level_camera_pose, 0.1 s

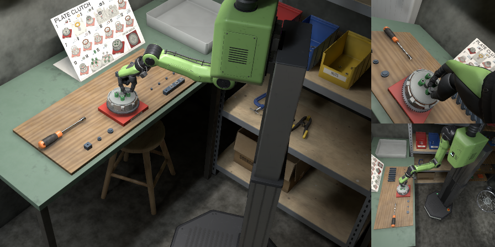R -184 1346 1608, 0 100 0, -93 0 36, 0, tips 5 36 124, 24 57 126, 7 45 75, -10 41 67. Base. Camera 2317, 3 69 73, 100 -4 0
R454836652500600500407500536000t500500500i500500500m500500500r500500500 B500500500

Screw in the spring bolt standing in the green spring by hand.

R454837652500600500407500536004t497497500i504504500r500500499
